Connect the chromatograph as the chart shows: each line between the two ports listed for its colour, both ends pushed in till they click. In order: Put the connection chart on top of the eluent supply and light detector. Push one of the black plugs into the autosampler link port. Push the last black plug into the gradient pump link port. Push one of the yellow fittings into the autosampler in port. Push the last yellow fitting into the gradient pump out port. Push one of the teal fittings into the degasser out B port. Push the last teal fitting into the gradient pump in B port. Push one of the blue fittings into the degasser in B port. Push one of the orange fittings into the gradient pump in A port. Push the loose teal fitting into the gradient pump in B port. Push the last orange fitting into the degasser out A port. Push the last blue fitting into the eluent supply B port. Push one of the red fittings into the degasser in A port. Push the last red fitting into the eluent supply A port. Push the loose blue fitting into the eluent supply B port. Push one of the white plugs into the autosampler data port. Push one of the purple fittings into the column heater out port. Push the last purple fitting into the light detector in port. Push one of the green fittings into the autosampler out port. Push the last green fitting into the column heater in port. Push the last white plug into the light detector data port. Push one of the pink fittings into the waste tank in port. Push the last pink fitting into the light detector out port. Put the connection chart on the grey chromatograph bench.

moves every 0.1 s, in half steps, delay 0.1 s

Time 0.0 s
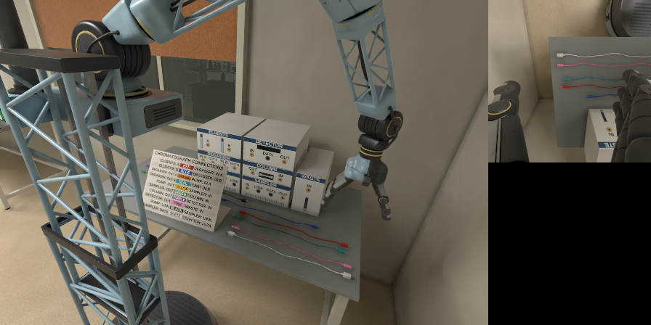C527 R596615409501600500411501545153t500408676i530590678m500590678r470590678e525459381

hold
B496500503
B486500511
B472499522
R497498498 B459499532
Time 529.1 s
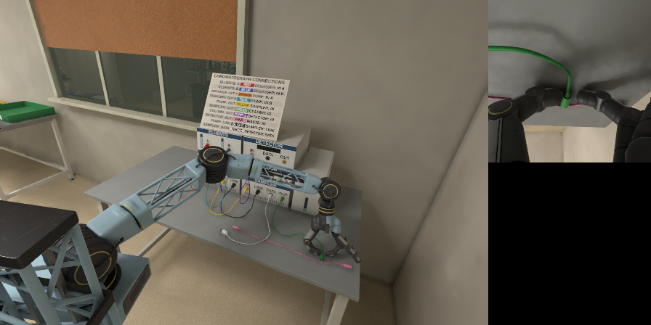C527 R589692429502595469598491480019t500478657i530624657m500520660r470624657e474611462

R501506502t500499501
hold
Rt500501501m500498500
Rt500504501m500495500
hold
Rt500503501m500495500
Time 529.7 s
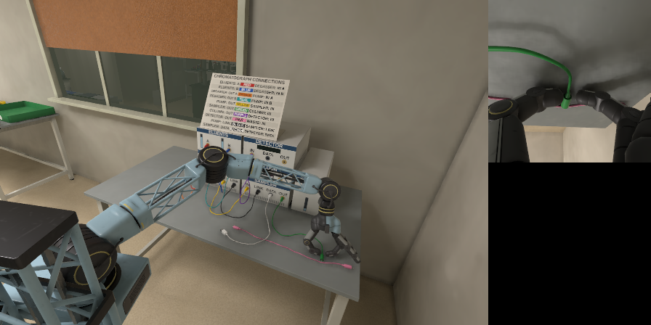C527 R589692429502595469598492480013t500481657i530624657m500517660r470624657e474611462

Rt500502501m500495500
Rt500502501m500495500
Rt500502501m500495500
Rt500500501m500499500
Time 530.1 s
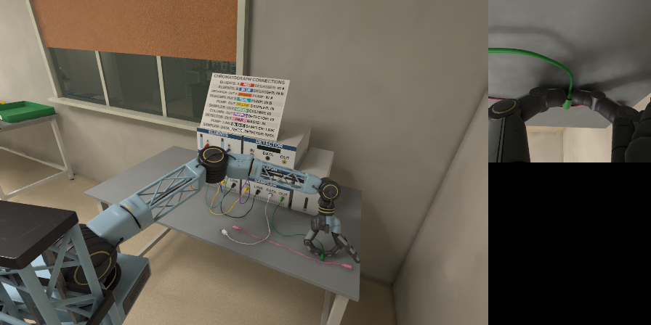C527 R589692429502595469598492480005t500483657i530624657m500512660r470624657e474611462

Rt500504498i500497503m500491494r500497503
Rt500509495i500493506m500483488r500493506
Rt500515492i500493506m500476483
R500504500i500492506m500479486r500492506
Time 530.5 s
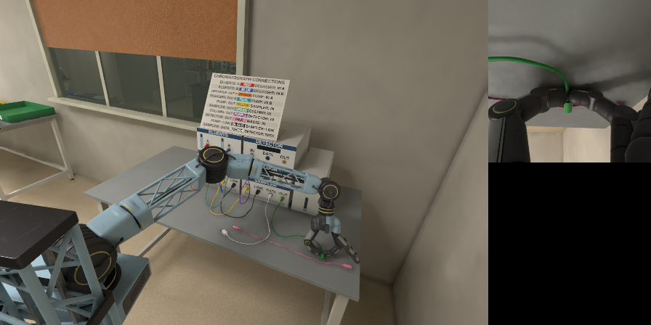C527 R589692429502595469598491480000t500485656i530620661m500507657r470620661e474611462

Ri500492506m500480487r500492506
Rt500512494i500492506m500482490r500492506
R500502500t500510495i500492506m500485492r500492505
R500496500t500508497m500488494r500494504
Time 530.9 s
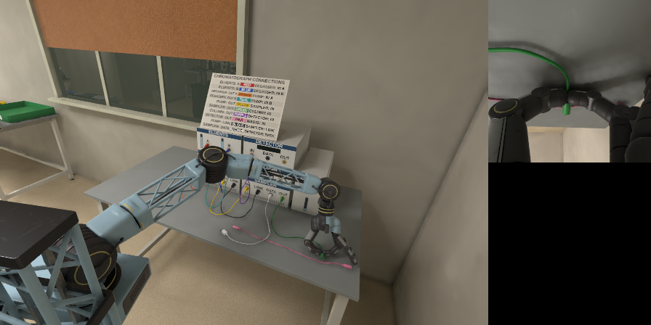C527 R589692429503595469597491480000t500486656i530616664m500507658r470611668e473611462

R499488498
R497480500t500509495i500496503m500486492r500497501
R498476501501500502500t500510494i500497502m500485491r500499500
R501474502t500509495i500497502m500486492r500497501
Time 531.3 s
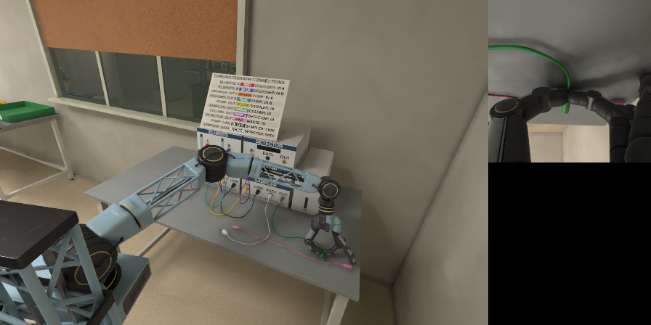C527 R589689429502595469597491480000t500486657i530611668m500507659r470605672e473609462

R500470500t500507496i500496503m500489494r500493504
R500464500i500495503r500492504e499490498
R500462500i500497501r500493503
R500478500i500499500
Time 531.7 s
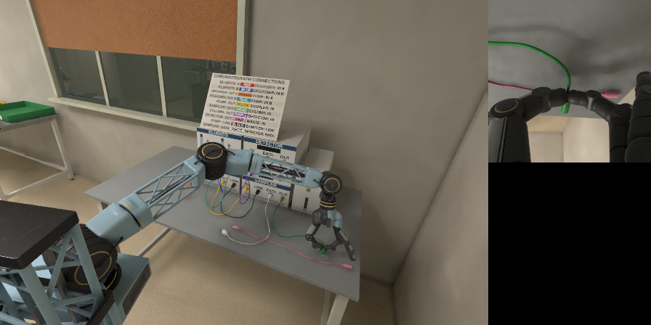C527 R589683429502595469598491480000t500486658i530606672m500507659r470598675e473606461

R499492498t500508496i500497502r500498501
Ri500494503
Ri500495503
R497494500
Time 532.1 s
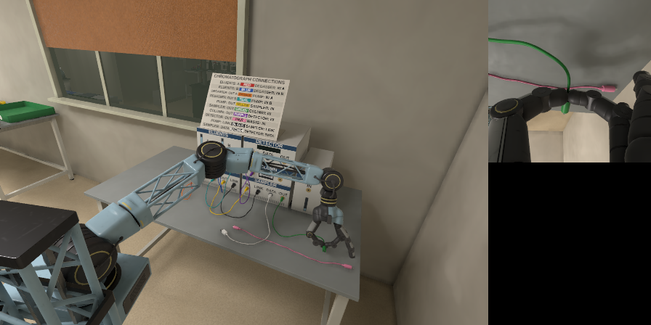C527 R589681429502595469598491480000t500486658i530601674m500507659r470595676e473605461

R486478502500496500500i500498501
R474460504500488500500i500499500
R464446508500468500500
R460440509502448499500i500498500e425430526
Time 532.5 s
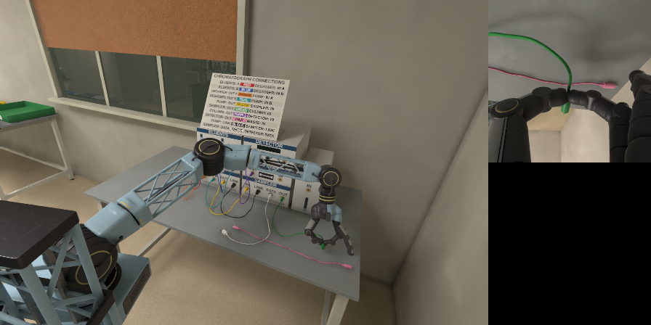C527 R585675430504595470599491486000t500486658i530599675m500507660r470595676e466598464

R457440511502436499500t500509495i500497501m500487492e415420521
R457446514502430499500t500510494i500496501m500485491e417412509
R459458520502428499500t500512493i500498501m500482489e424410498
R460464527502428499500t500513492m500480487e432410486
